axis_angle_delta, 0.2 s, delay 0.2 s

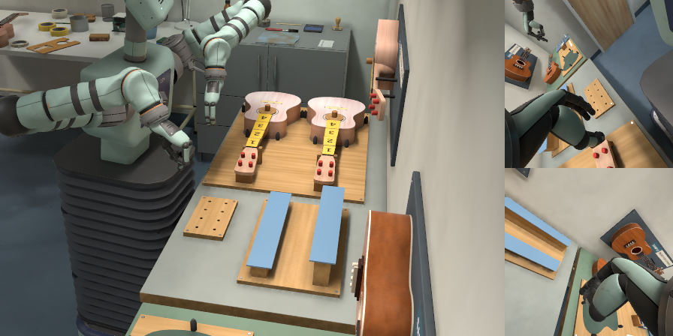R 381 -434 287, 0 1 -100, 97 -25 0, 0, tips 17 37 67, 15 39 104, 5 37 62. L 287 -7 209, -1 14 -99, -30 95 14, 30, tips 12 -18 104, 20 -61 106, 6 -61 105. Base. Camera 893 -1485 934, -27 83 -49, 95 32 2

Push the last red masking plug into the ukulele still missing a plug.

done
